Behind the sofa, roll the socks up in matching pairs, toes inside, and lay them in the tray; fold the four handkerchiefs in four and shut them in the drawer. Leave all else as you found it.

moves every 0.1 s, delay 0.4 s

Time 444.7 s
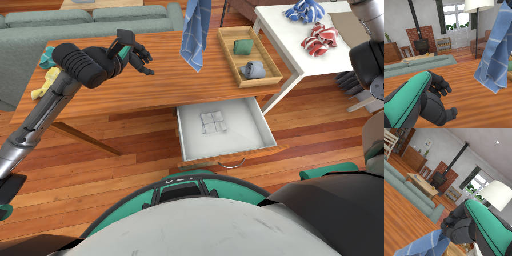C566 R505530368483590541468455584000t514541624i523548625m504550626r487547622l473549609e593538303 L466579344544582536529524408034t515478624i521429625m504428625r487427621l472426609e396576246 E490558

R501500502499508500500 L508495502502490489500
R501500502499508500500 L508495502503490489500e516512501
R501500502500508500500e493494504 L509495502503490490500
R501500502500508499500 L510494502502490490500
R502499502500508499500 L510494502502490489500
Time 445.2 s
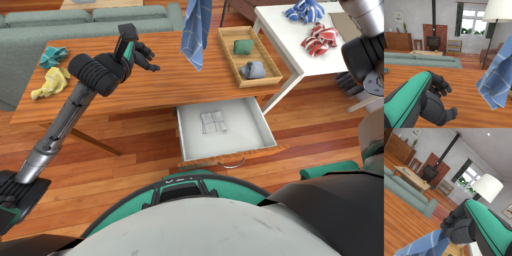C566 R506530369489590543479456587000t514541624i523548625m504550626r487547622l473549609e590537305 L470577345551572547548522415034t515478624i521429625m504428625r487427621l472426609e404584244 E490558

R501499502499508500500 L510495503503490489500
R501499502499508500500 L510494503503490489500
R501500502500508500500 L510494503502490489500
R501500501500508500500 L511494504502490489500
R501499501500508500500 L512493504503490490500
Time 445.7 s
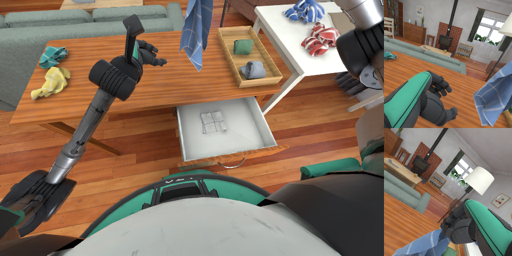C566 R507530370497590543493457590000t514541624i523549625m504550626r487547622l473549609e586535307 L475573347554558561568513428034t515478624i521429625m504428625r487427621l472426609e414591245 E490558

R501499501500506500500 L510495503502492492500
L505497501
L501499500501499498500
hold
L500500500500500500500
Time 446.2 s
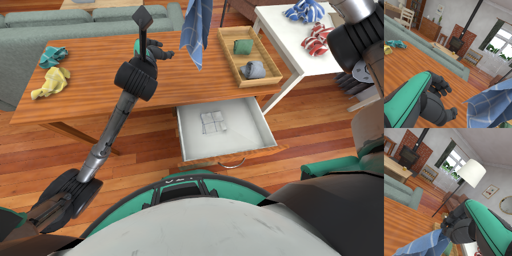C566 R507529371503590543506457590000t514541624i523549625m504550626r487547622l473549609e581534309 L481569349552544573581502442034t515478624i521429625m504428625r487427621l472426609e428596246 E490558

hold
hold
hold
hold
hold
hold
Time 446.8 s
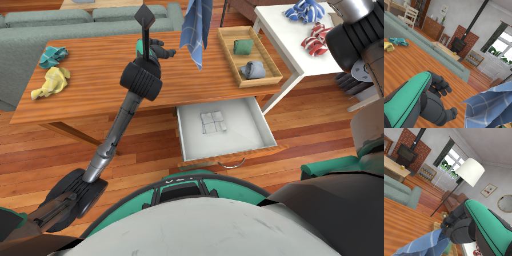C566 R508530371503590543508457590000t514541624i523549625m504550626r487547622l473549609e580534310 L481569349552542575582500443034t515478624i521429625m504428625r487427621l472426609e431597246 E490558

hold
hold
hold
hold
hold
hold
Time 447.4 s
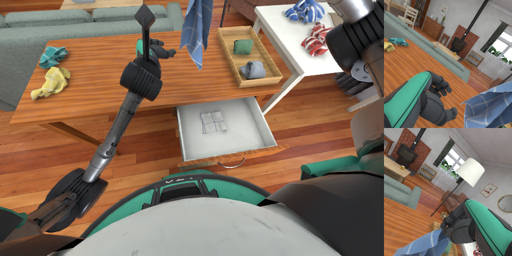C566 R508530371503590543507457590000t514541624i523549625m504550626r487547622l473549609e580534310 L481569349552542575582500443034t515478624i521429625m504428625r487427621l472426609e431597246 E490558

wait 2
L502501506
L504503513
L505504516e502496512
L505504515e496493514
L506505514e493491516
L506505514e497493513
L506505514e502495511
L507505514e500494512
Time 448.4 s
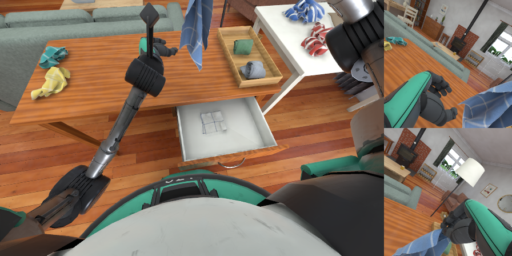C566 R508530371503590543508457590000t514541624i523549625m504550626r487547622l473549609e580534310 L483570354552542575582500443034t515478624i521429625m504428625r487427621l472426609e432596249 E490558

L508506513e497491514
L508506512e498492512
L508506512e499492512
L509507512e498491513
L509507512
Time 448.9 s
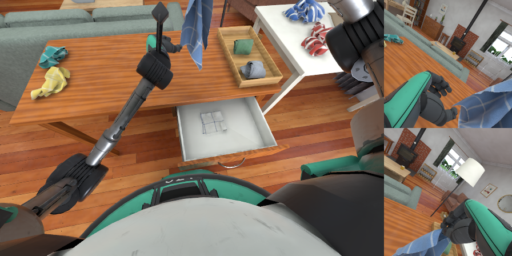C566 R508529371503590543507457590000t514541624i523549625m504550626r487547622l473549609e580534310 L486573362552542575582500443034t515478624i521429625m504428625r487427621l472426609e431592256 E490558

L508506511
L506504506
hold
hold
hold
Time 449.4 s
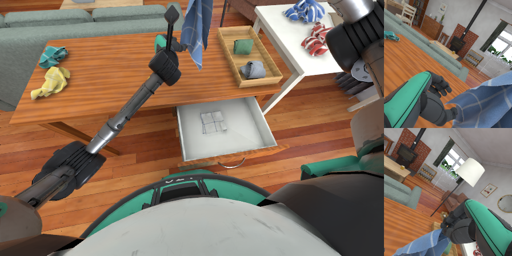C566 R508529371503590543507457590000t514541624i523549625m504550626r487547622l473549609e580534310 L491577368551542575582500443034t515478624i521429625m504428625r487427621l472426609e430588262 E490558

hold
Lt500497500i500502500m500503500r500502500l500504500
Lt500495500i500504500m500505500r500505500l500506500
Lt500495500i500504500m500505500
Lt500496500i500504500m500505500r500505500l501505500
Lt500496500i500504500m500505500r500505500l501505500
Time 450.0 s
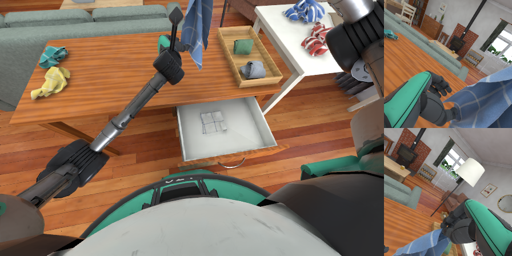C566 R508529371503590543507457590000t514541624i523549625m504550626r487547622l473549609e580534310 L492578370552542575582500443034t515478624i521429625m504428625r487427621l472426609e432588263 E490558

Li500504500m500505500l500505500
Lt500496500i500504500m500505500r500505500l500504500
Lt500496500i500505500m500505500r500505500l500504500
Lt500496500i500505500m500505500l500504500
Lt500496500i500505500m500505500r500505500l500504500
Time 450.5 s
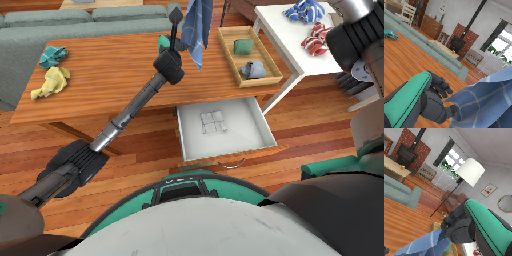C566 R508529371503590543507457590000t514541624i523549625m504550626r487547622l473549609e580534310 L492578370552542575582500443023t515472624i521433625m504435625r487433621l472433609e432588263 E490558

Lt500496500i500505500m500505500r500505500l500504500
Lt500496500i500505500m500505500r500505500l500504500
Lt500496500i500505500m500505500r500505500l500504500
Lt500496500i500505500r500505500l500504500
Lt500496500i500505500m500505500r500505500l500504500
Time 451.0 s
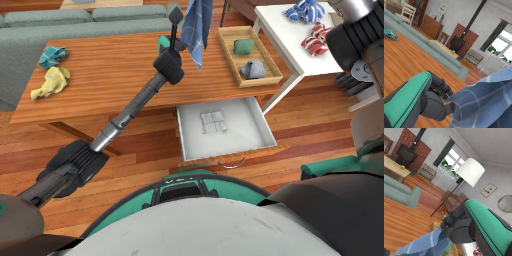C566 R508529371503590543507457590000t514541624i523549625m504550626r487547622l473549609e580534310 L492578370552542575582500443009t515466624i521441625m504443625r487441621l472440609e432588263 E490558

Lt500495500i500506499m500505500r500505500l500504500
Lt500495500i500506498r500504500l500505500
Lt500493499
Lt500493498m501503499
Lt501486495i499508497m501505497
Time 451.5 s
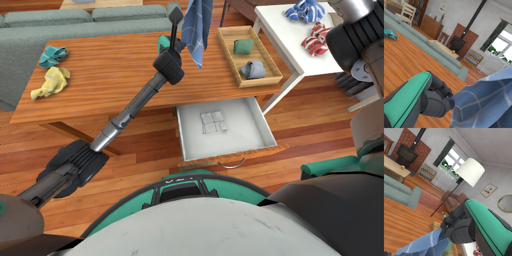C566 R508529371503590543507457590000t514541624i523549625m504550626r487547622l473549609e580534310 L492578370552542575582500443000t515461625i521447626m504450626r487449622l472446609e432588263 E490558

Lt502480492i498512495m501506496
Lt502479491i498513495m500507496
hold
hold
hold
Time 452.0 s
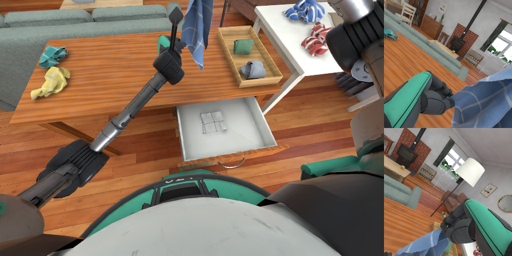C566 R508529371503590543507457590000t514541624i523549625m504550626r487547622l473549609e580534310 L492578370552542575582500443000t515460625i522448626m504452626r487453622l472451609e432588263 E490558

Lm502504498
hold
hold
hold
Lm500505497
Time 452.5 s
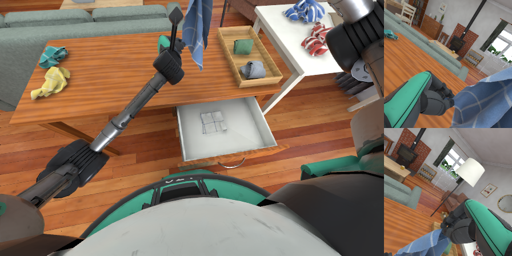C566 R508529371503590543507457590000t514541624i523549625m504550626r487547622l473549609e580534310 L492578370552542575582500443000t515459624i522449626m503455625r487453622l472451609e432588263 E490558

hold
hold
hold
hold
hold
hold
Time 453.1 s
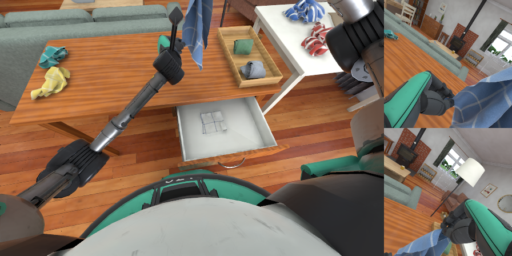C566 R508529371503590543507457590000t514541624i523549625m504550626r487547622l473549609e580534310 L492578370552542575582500443000t515459625i522449626m504454625r487453622l472451609e432588263 E490558

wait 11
R504502498498498500500 L495498496499504505500
R508504495497495499500 L490497492498508509500
R509505494497494499500 L488495491498509510500
R508504493497494499500 L489495491498509510500
R508505494497494499500 L490495491498509510500
R508506494497494500500 L490495491498509510500e476488500
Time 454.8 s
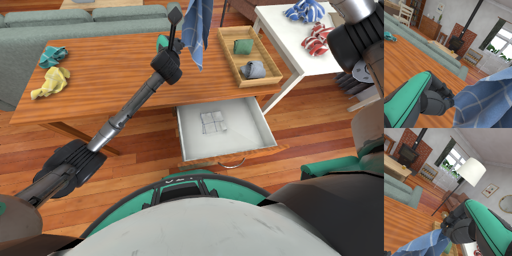C566 R509530370502591541506459591000t514541624i523549625m504550626r487547622l473549609e581534309 L491577369552545572580503440000t515459624i522449626m504454625r487453622l472451609e430587263 E490558

R508506494497494500500 L490494491498509510500
R508506494497494499500 L491494491498510510500
R508507494497494499500 L491493491498510510500
R507507494497494500500 L491493492498509510500
R507508494497494500500 L491493492498509510500
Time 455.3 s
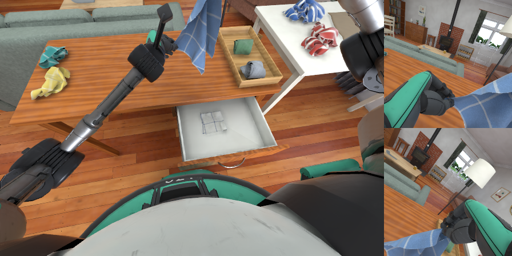C566 R513533367499593537495464593000t514541624i523549625m504550626r487547622l473549609e588536306 L485575364554558562568514428000t515458624i522449626m504454625r487453622l472451609e418583262 E490558

R506508494497494499500 L492493491498509510500
R506508494497494499500 L492491491498509510500
R506509494497494499500 L493492492498509510500
R505509493497493500500 L493492492498509510500
R505509494497493500500 L494492491497509510500
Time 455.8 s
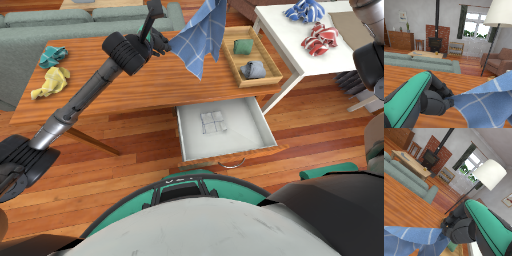C566 R516537364497595532485468594000t514542624i523549625m504550626r487547622l473549609e595538302 L481573359552568551553522418000t515458624i522449626m504454625r487453622l472451609e408576262 E490558

R505509494497494499500 L494490491497509510500
R504510494497494499500e510499492 L494490492498509510500
R504511494497494499500 L495491492498509510500
R503510493497494500500 L496491492498509510500e490483503
R503510493497494500500 L496490492498509510500
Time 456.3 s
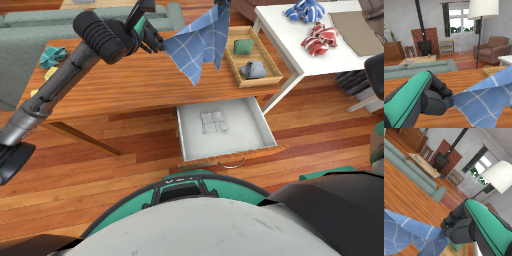C566 R520542361495596526472474592000t514542624i523549625m504550626r487547622l473549609e601540298 L476569354545580539532526409000t515458624i522448626m504454625r487453622l472451609e401569262 E490558

R502510494497494499500 L496490492498509510500
R502511494497494499500 L497490492498510510500
R501511493497493499500 L498490492497510510500
R501511493497494499500 L498490492497509510500
R501511493497494500500 L499490492498509510500
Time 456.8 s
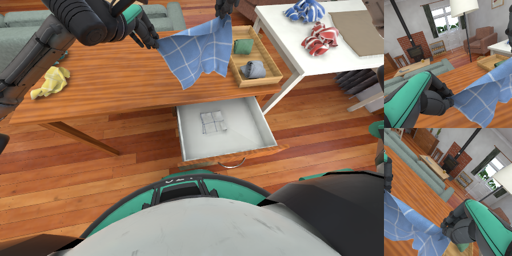C566 R521548357493598520462479590000t514542624i523549625m504550626r487547622l473549609e606540293 L473564349535589529512527404000t515458624i522448626m504454625r487453622l472451609e396561263 E490558

R500512493497494500500 L499490492498509510500
R500511494497494499500 L499490492498508509500
R500507496 L499493495499505505500
R500502499499499500500 L499498499500502502500
hold
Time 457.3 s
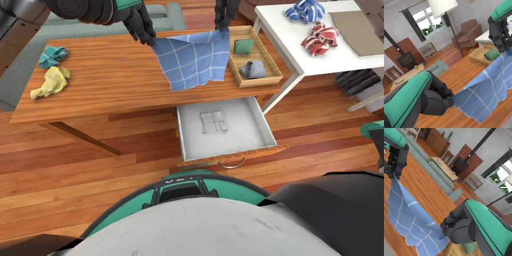C566 R522554354493599515452484586000t514542624i523549625m504550626r487547622l473549609e609542290 L472559345524595521493524403000t515457624i522448626m504454625r487453622l472451609e394554266 E490558

hold
hold
hold
L500499499
hold
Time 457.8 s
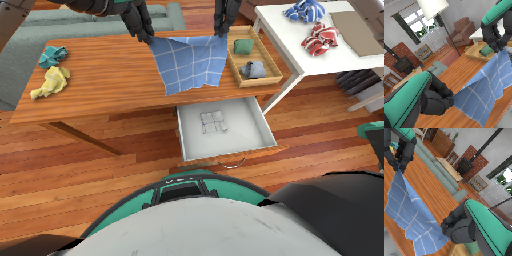C566 R522557352493599511448487584000t514542624i523549625m504550626r487547622l473549609e609542289 L472557343517597518483521404000t515457624i522448626m504454625r487453622l472451609e394551267 E490558

hold
hold
hold
hold
hold
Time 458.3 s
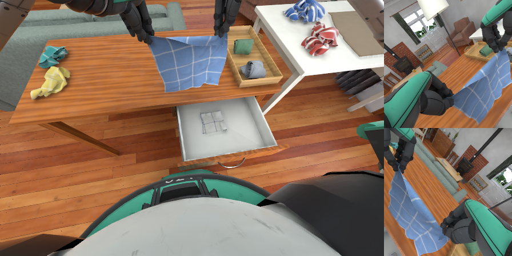C566 R522557352493599511448487584000t514542624i523549625m504550626r487547622l473549609e609542289 L472557343517597518483521404000t515457624i522448626m504454625r487453622l472451609e394551267 E490558

hold
hold
hold
hold
hold
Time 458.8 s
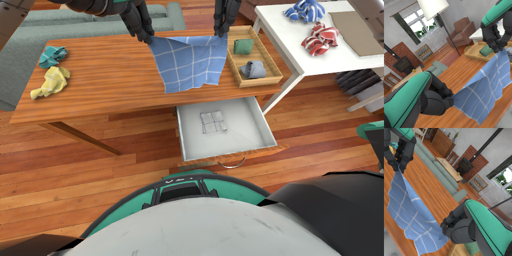C566 R522557352493599511448487584000t514542624i523549625m504550626r487547622l473549609e609542289 L472557343517597518483521404000t515457624i522448626m504454625r487453622l472451609e394551267 E490558

hold
hold
hold
R500510500499499499500 L500504501499501500500
R499519501498499498500 L501508501498502500500
